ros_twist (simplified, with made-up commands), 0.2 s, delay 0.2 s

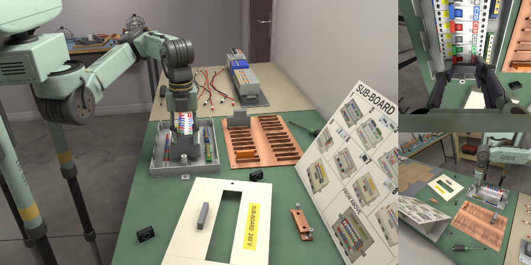R 539 -1 89, -1 0 -100, 100 1 -1, 43. Base. Camera 587 -812 527, -1 88 -47, 100 -3 -6

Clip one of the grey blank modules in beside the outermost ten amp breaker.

twist: {linear: {x: 0.002, y: -0.002, z: -0.038}, angular: {x: 0.01, y: 0.00, z: -0.01}}
gripper: {position: 0.034}
cmd_vel: {linear: {x: 0.000, y: 0.000}, angular: {z: 0.00}}
